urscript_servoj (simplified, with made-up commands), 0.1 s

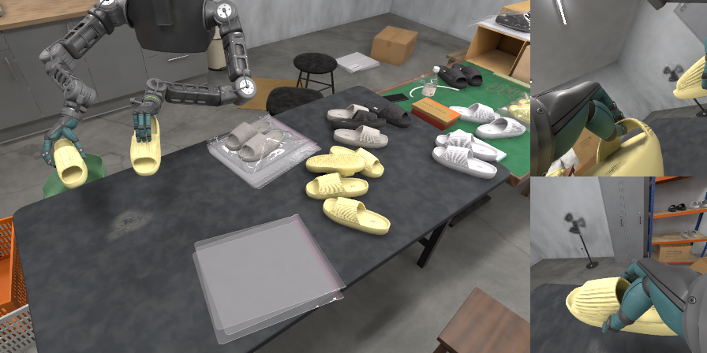R joints 68 28 -70 79 21 -69 123, 762 -150 316, 55 38 -75, 58 -82 0, 71, tips 15 -1 125, 21 85 126, 4 85 126, -12 85 122. L joints 42 21 -56 101 -30 -70 69, 669 70 350, 73 10 -67, -67 -9 -74, 2, tips 15 -32 124, 21 -48 125, 4 -50 123, -12 -46 121. Torso joints 386. Base. Camera 1566 574 1053, -73 -8 -68, -11 99 1
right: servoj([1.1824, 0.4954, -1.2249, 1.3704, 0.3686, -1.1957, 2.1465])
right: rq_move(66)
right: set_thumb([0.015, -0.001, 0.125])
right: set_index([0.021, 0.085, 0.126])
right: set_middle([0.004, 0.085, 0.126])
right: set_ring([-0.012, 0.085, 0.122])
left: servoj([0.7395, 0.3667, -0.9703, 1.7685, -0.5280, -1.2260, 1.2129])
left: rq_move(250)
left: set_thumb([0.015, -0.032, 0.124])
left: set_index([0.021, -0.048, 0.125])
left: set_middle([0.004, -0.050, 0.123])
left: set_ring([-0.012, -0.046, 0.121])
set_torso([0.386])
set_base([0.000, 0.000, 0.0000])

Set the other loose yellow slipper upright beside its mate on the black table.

right: servoj([1.1818, 0.4931, -1.2254, 1.3717, 0.3674, -1.1990, 2.1493])
right: rq_move(105)
right: set_thumb([0.016, 0.010, 0.126])
right: set_index([0.021, 0.077, 0.125])
right: set_middle([0.004, 0.083, 0.125])
right: set_ring([-0.012, 0.084, 0.122])
left: servoj([0.7377, 0.3720, -0.9689, 1.7741, -0.5246, -1.2257, 1.2108])
left: rq_move(255)
left: set_thumb([0.016, -0.050, 0.118])
left: set_index([0.020, -0.042, 0.122])
left: set_middle([0.004, -0.048, 0.122])
left: set_ring([-0.012, -0.044, 0.120])
set_base([0.011, -0.013, -0.0128])
